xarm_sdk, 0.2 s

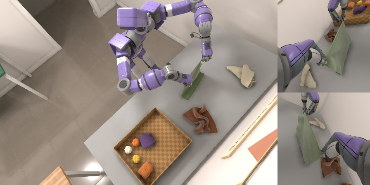R 560 -129 229, 1 0 -100, 75 66 0, 0, tips 14 39 126, 19 51 126, 3 50 126, -13 47 122. L 560 105 231, 1 1 -100, -74 67 0, 0, tips 14 -41 126, 19 -54 127, 4 -53 127, -12 -47 122. Base. Camera 817 -632 1311, -40 22 -89, 76 62 -19
right.set_servo_cartesian([559.6, -128.6, 229.3, 179.9, 0.5, 131.3])
right.set_gripper_position(0)
right.move_thumb(13.7, 38.5, 125.5)
right.move_index(18.9, 50.9, 125.6)
right.move_middle(3.3, 50.0, 126.2)
right.move_ring(-12.5, 47.3, 121.9)
left.set_servo_cartesian([560.4, 104.8, 230.7, -179.8, 0.6, -132.4])
left.set_gripper_position(0)
left.move_thumb(14.4, -40.6, 126.0)
left.move_index(19.3, -54.3, 126.6)
left.move_middle(4.1, -52.8, 127.1)
left.move_ring(-12.3, -46.9, 121.9)
base.move(0.0, 0.0, 0.0)

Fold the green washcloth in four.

right.set_servo_cartesian([537.5, -129.2, 207.1, 180.2, 0.3, 131.7])
right.move_thumb(17.9, 66.0, 114.7)
right.move_index(19.4, 36.1, 120.2)
right.move_middle(4.4, 42.1, 122.0)
right.move_ring(-12.5, 47.9, 121.9)
left.set_servo_cartesian([538.4, 105.9, 208.0, -179.9, 0.5, -132.5])
left.move_thumb(18.2, -70.3, 114.6)
left.move_index(19.5, -37.3, 119.9)
left.move_middle(4.7, -42.7, 121.9)
left.move_ring(-12.3, -47.2, 121.8)
base.move(-0.1, -0.1, 0.0)
